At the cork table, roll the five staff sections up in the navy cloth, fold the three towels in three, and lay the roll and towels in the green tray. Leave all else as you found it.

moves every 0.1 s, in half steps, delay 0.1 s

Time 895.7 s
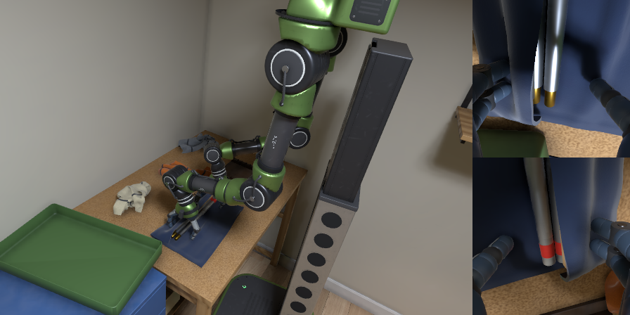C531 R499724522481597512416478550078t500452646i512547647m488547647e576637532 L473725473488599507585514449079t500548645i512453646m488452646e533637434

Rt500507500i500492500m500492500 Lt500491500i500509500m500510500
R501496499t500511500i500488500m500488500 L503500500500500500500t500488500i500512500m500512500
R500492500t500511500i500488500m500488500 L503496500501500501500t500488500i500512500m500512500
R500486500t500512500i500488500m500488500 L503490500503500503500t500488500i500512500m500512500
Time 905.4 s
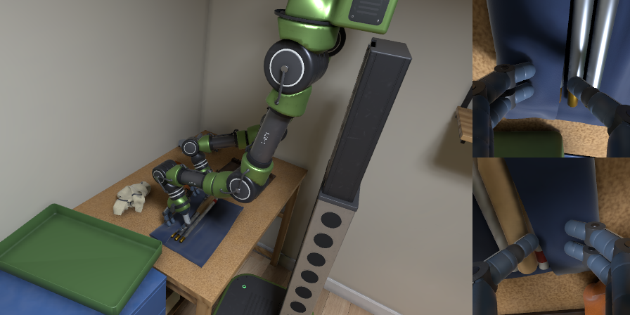C531 R486722526498600502414498551025t500479645i512522646m488520646e553633533 L467723477495600503586506449033t500525645i512476646m488475646e523636441

Ri500501500
R503502500 Lm500501501
Lt500501500i500499500
Rm500502500
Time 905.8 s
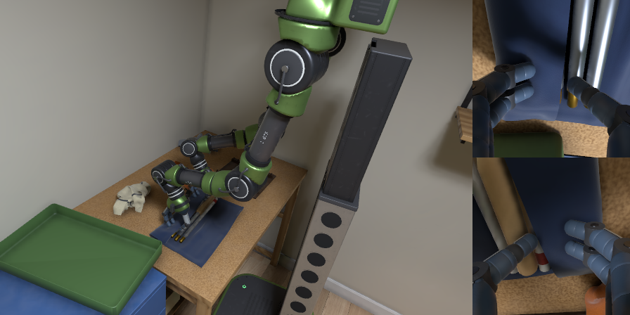C531 R486723526500600501414499551027t500477645i512522646m488521646e551633533 L467723477496600503586505449032t500525645i512476646m488475646e522636441

hold
Lt500501501
hold
hold
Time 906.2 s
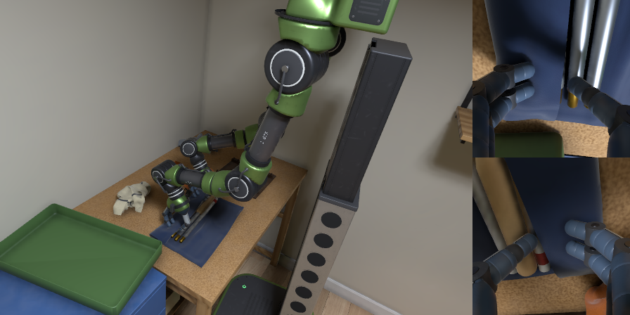C531 R486723526500600501414499551027t500477645i512522646m488522646e551633533 L466723477496600503586505449033t500526645i512475646m488476647e522636441

hold
Rm500501501
hold
Rt500505500i500496500m500496500 L503504500t500494499i500504500m500505500
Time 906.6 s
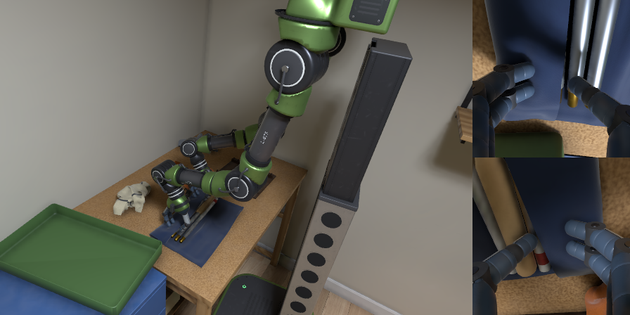C531 R486723526500600501414499551028t500477645i512522646m488522646e551633533 L466723477496600503586505449034t500526646i512475646m488476647e522636441

R500504500501500504500m500495500 L500504500499500499500
R499506501503500506500t500505500i500495500m500495500 L499506501t500494499i500504500m500505500
R497506503t500505500i500496500m500495500 L497506503t500495500i500504500m500505500
R496504504503500503500t500505500i500496500m500496500 L497504503500500500500t500496500i500504500
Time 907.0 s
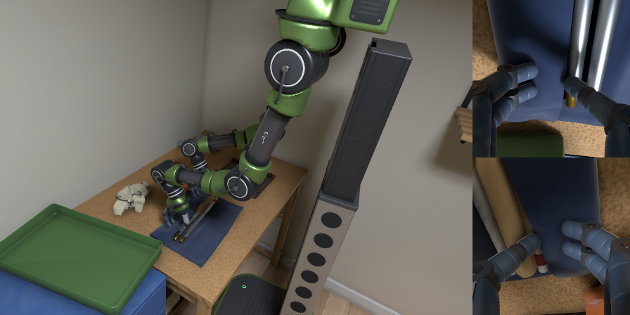C531 R486723526498600501414498551019t500482645i512518646m488518646e551633533 L466723478496600502586505449025t500521645i512479646m488479646e521635442

R496502504503500503500t500505500i500496500m500496500 L497504503t500496500i500504500m500504500
R494502503t500505500i500496500m500496500 L496504501501500501500t500496500i500504500m500504500
R496502504501500504500t500505500i500497501m500497501 L497504503503500503500t500496500i500504500
R494502503503500506500t500505500i500497501m500497501 L497504503503500503500t500496500i500504500m500503500
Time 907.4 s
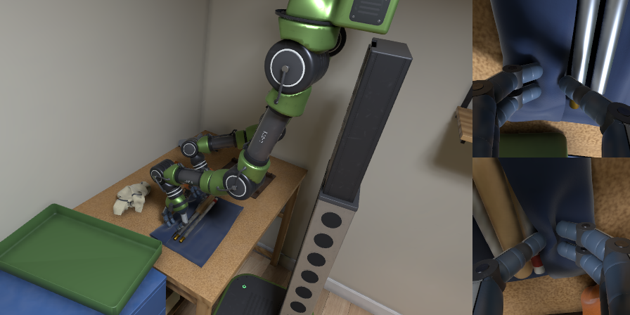C531 R485724526496600503414495551009t500487646i512513646m488512646e551633533 L465723478495600502586505449016t500516645i512483646m488483646e520635442

R496502504503500506500t500505500i500496501m500496501 L497504503503500503500t500496501i500504501m500503501
R497502503503500506500t500506500i500495500m500496500 L497502503503500506500t500496500i500504500m500503501
Rt500507499i500495500m500495500 L499504501504500507500t500495500i500505500m500503501
Rt500507499i500494500m500494500 L499504501504500507500t500494500i500505500m500505500
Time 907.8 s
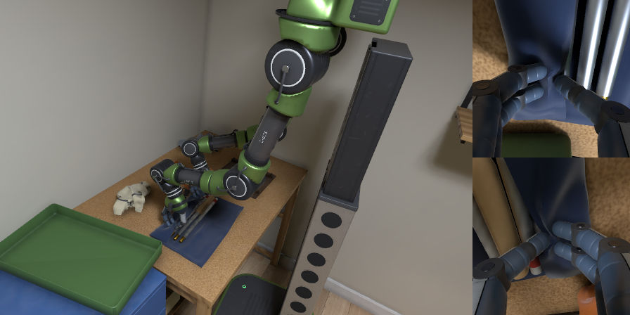C531 R484723527493600504414492551001t500491647i512509647m488509647e553633533 L464723479492600505586509449007t500511646i512488647m488486647e521635442

Rt500503499i500493500 L500504500i500505500m500505500
Rt500506497i500495498m500496498 Lt500494500i500506500m500505500
Rt500516492i500488494m500489494 Lt500497499i500506499m500506499
Rt500524487i500482491m500483491 Lt500498499i500504499m500501499
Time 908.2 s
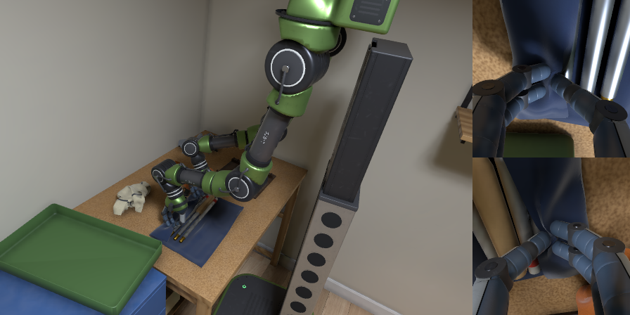C531 R484723527493600505414491551000t500491647i512508648m488507648e553633533 L463723479489599506585512449002t500508647i512491647m488488647e522636441

Rt500527484i500479489m500480490 Lt500489495i500508496m500508497
Rt500527485 Lt500480490i500514493m500514494
Lt500474485i500520490m500520491
Rt500526485
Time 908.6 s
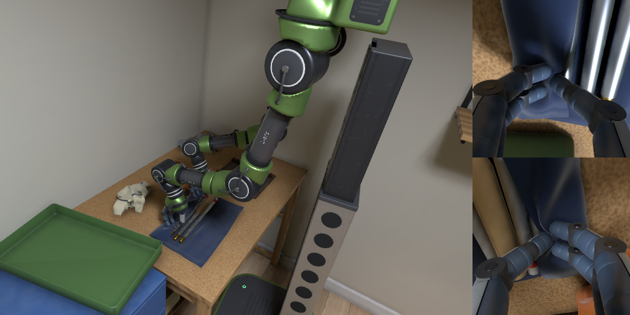C531 R484723527492600505414491551000t500493646i512507647m488507647e553633533 L463723479489599506585512449000t500507646i512491647m488489647e522636441

hold
hold
hold
hold
hold
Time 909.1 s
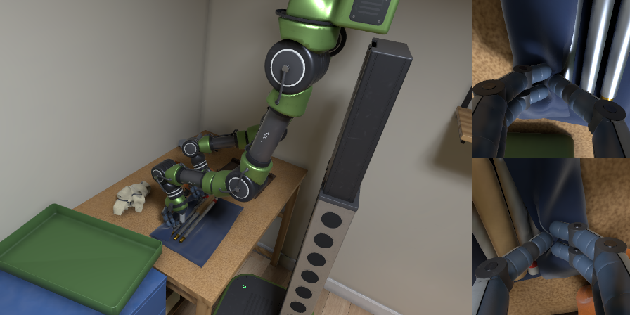C531 R484723527492600505414491551000t500493646i512507647m488507647e553633533 L463723479489599506585512449000t500506646i512491647m488490646e522636441

hold
R503500500501500501500 L503502497500500500500
R503496500503500503500 L506498497501500501500
R506490497504500507500 L507492496503500506500
R507482496507500510500 L508484494504500507500
R508476494507500513500 L508478494506500508500
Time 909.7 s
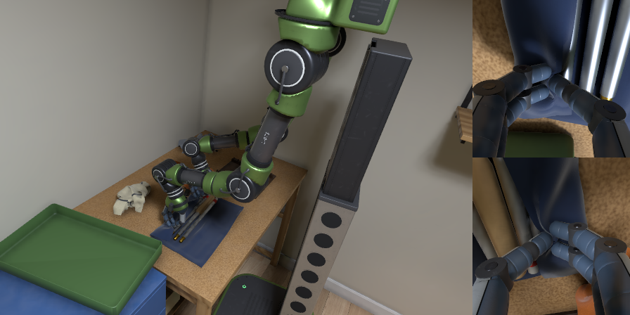C531 R484723527490599506414488550000t500493646i512507647m488506647e556635532 L463723479488599507585514449000t500506646i512491647m488492646e525636439

R508472494507500513500 L510474496506500508500
R508478497504500510500 L507478496504500507500
R507484499504500507500 L506486497503500506500
L501492499
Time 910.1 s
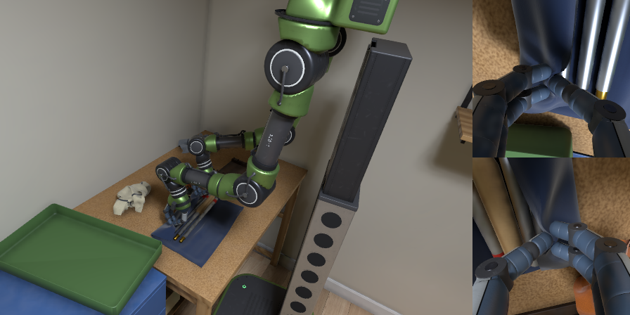C531 R485719526484598510415481550000t500493646i512507647m488506647e562636532 L464719479484598510584519450000t500506646i512491647m488492646e528637437

hold
hold
hold
hold
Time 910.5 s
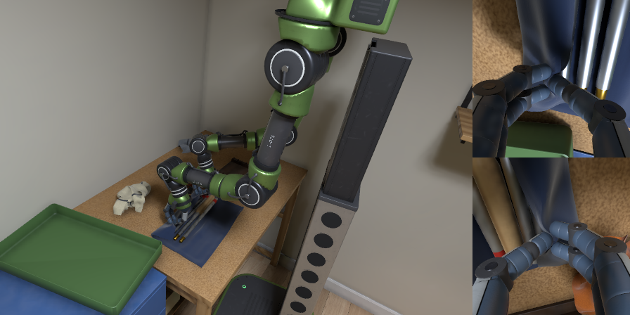C531 R485718526483598511416479550000t500493646i512507647m488506647e563636532 L464718479482598511584521450000t500506646i512491647m488492646e529637436

R506496497 L504498499
R507494496 L508496497
R513490493501500504500 L513492493501500504500
R517488491503500506500 L518488490
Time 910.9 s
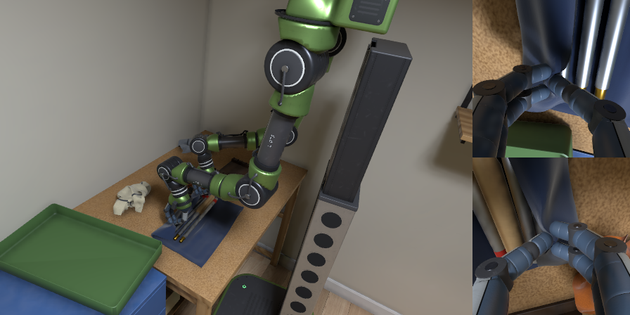C531 R486717526483598511416479550000t500493646i512507647m488506647e564636532 L465718478482598511584521450000t500506646i512491647m488492646e530637436

R523486489503500506500 L523486489503500506500
R525486486503500506500 L525486486504500507500
R527488484504500507500 L527490484504500507500
R530492484504500507500 L528494483504500507500
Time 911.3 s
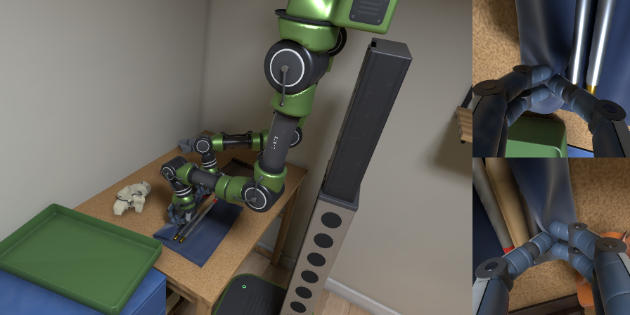C531 R489715524479597513417476549000t500493646i512507647m488506647e571637532 L468716476479597513583525451000t500506646i512491647m488492646e537638431

R530496484503500506500 L531496483503500506500
R531500483501500504500 L531500483503500506500
R531504483501500504500 L531504483
R531506483 L531506483503500503500
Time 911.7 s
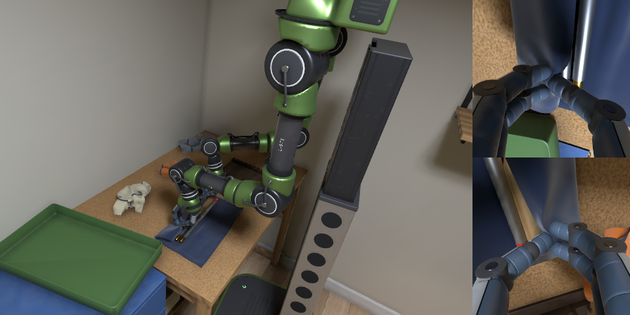C531 R493714522476596515417472549000t500493646i512507647m488506647e576637532 L473715474476596514583528451000t500506646i512491647m488492646e542637428

R531508483503500503500 L531508483503500503500
R528510483 L530510481
R528512483 L527510484
R527514484499500499500 L525514486
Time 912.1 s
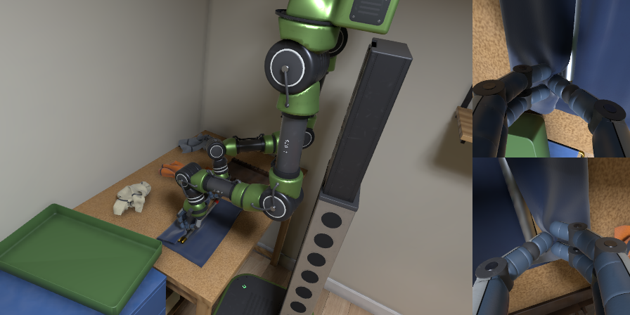C531 R499716518474595516418470548000t500493646i512507647m488506647e581638533 L478717470474595516582530451000t500506646i512491647m488492646e548637424

R525516486 L523516489499500499500
R524518487497500497500 L521518487497500497500
R523520489 L520518489497500497500
R520518491497500497500 L516518490497500497500
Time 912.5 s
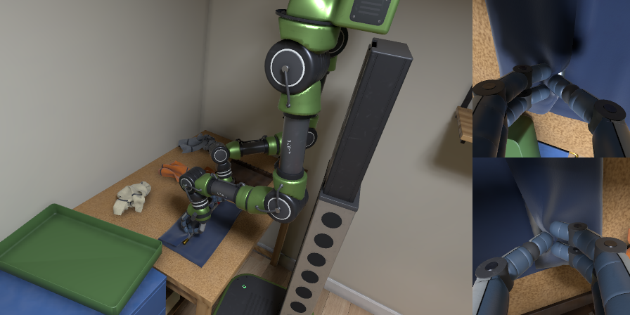C531 R502719516475596515418471549000t500493646i512507647m488506647e583638533 L481719469475596515582529451000t500506646i512491647m488492646e550636423

R516514493 L513514493
R510510496 L507510496
R506506497 L506504497
hold
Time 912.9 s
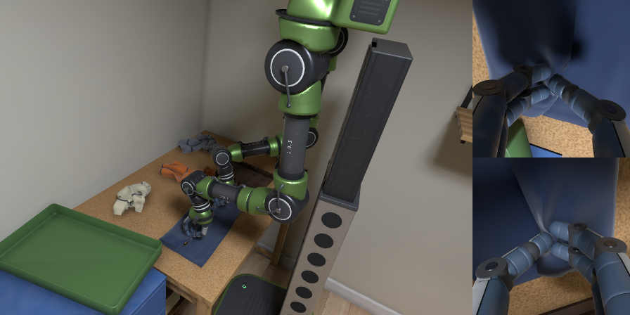C531 R505722515476596514417473549000t500493646i512507647m488506647e584638533 L483722467476596514583528451000t500506646i512491647m488492646e550636423

hold
hold
R504500499500500497500t500525486i500481490m500482491 L503500500499500499500t500477486i500519491m500515493
R506500497t500507496i500498498m500499499 L504502499499500496500t500494497i500503499m500499500
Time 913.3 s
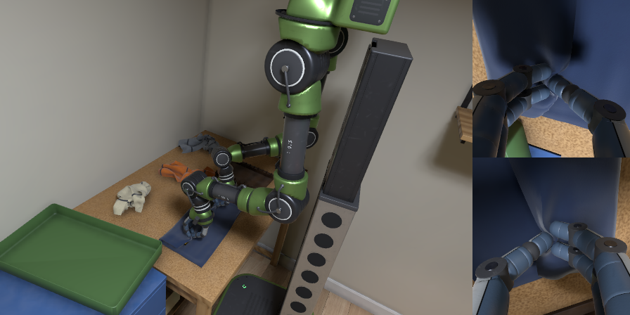C531 R505722515477596514417473549000t500493646i512507647m488506647e584638533 L483722467476596514583528451000t500506646i512491647m488492646e550636422

R507500496499500496500t500469505i500531505m500532505 L506502497t500532505i500468504m500467505
R507500496497500497500t500446502i500551502m500552503 L507502496499500496500t500554502i500451502m500451503
R507500496496500496500t500447500i500555497m500555498 L507500496496500496500t500558498i500447498m500449499
R508502497t500464494i500545491m500537494 L508500497496500496500t500536495m500467496
